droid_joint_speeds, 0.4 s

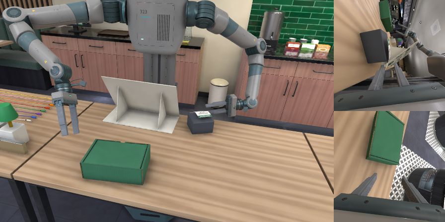R joints 83 62 -119 120 36 -38 -9, 572 -287 160, 48 26 -83, 86 1 50, 90. L joints -52 52 -5 94 148 -70 -55, 117 316 81, 22 -97 -13, 3 -13 99, 34. Torso joints 895. Base. Camera 1336 179 724, -87 -7 -48, -10 99 4

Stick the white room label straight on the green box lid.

[0.00, 0.00, 0.00, 0.00, 0.00, 0.00, 0.00, 0.30, 0.00, 0.00, 0.00, 0.00, 0.00, 0.00, 0.00, 0.73, 0.000, 0.000, 0.000, 0.000]
